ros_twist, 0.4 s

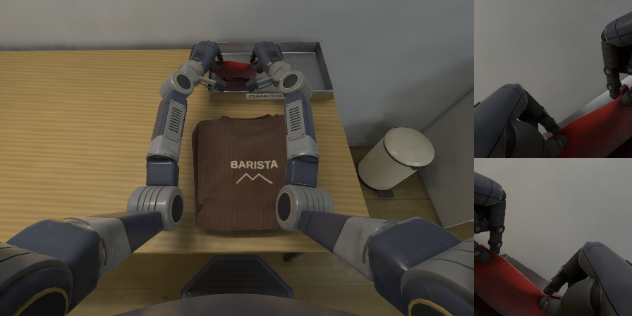R 745 -52 905, 59 31 -75, 74 17 65, 0, tips 15 35 124, 17 51 126, 7 45 63, -10 43 56, -22 42 51. L 748 57 905, 59 -30 -74, -73 17 -66, 0, tips 18 -39 123, 16 -55 127, 6 -45 63, -10 -43 56, -22 -42 51. Base. Head 0 60. Camera 101 0 1409, 49 0 -87, 0 -100 0

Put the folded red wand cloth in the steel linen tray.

right_twist: {linear: {x: -0.039, y: 0.000, z: -0.086}, angular: {x: 0.00, y: 0.30, z: 0.00}}
right_gripper: {position: 0.000}
right_thumb: {thumb_x: 0.000, thumb_y: 0.000, thumb_z: 0.000}
right_index: {index_x: 0.000, index_y: 0.000, index_z: 0.000}
right_middle: {middle_x: 0.000, middle_y: 0.000, middle_z: 0.000}
right_ring: {ring_x: 0.000, ring_y: 0.000, ring_z: 0.000}
right_little: {little_x: 0.000, little_y: 0.000, little_z: 0.000}
left_twist: {linear: {x: -0.039, y: 0.001, z: -0.085}, angular: {x: -0.01, y: 0.29, z: 0.00}}
left_gripper: {position: 0.000}
left_thumb: {thumb_x: 0.000, thumb_y: 0.000, thumb_z: 0.000}
left_index: {index_x: 0.000, index_y: 0.000, index_z: 0.000}
left_middle: {middle_x: 0.000, middle_y: 0.000, middle_z: 0.000}
left_ring: {ring_x: 0.000, ring_y: 0.000, ring_z: 0.000}
left_little: {little_x: 0.000, little_y: 0.000, little_z: 0.000}
cmd_vel: {linear: {x: 0.000, y: 0.000}, angular: {z: 0.000}}
head: {pan: 0.00, tilt: 0.00}
